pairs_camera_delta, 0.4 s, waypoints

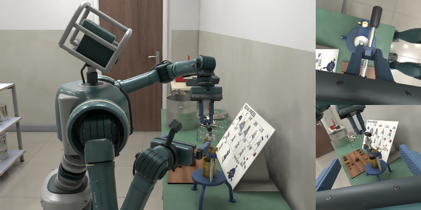R 84 105 899, 47 -16 87, 88 15 -45, 110. L 176 55 1137, 0 99 -13, -100 0 0, 23. Base. Camera 655, 0 -97 -26

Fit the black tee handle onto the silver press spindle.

R: position x=+0 y=+0 z=+0 | L: position x=+3 y=+1 z=-1 rotation rx=+0.0 ry=+0.1 rz=+0.0 grip=-23 | base forward=+0 left=+0 turn_left=+0.0
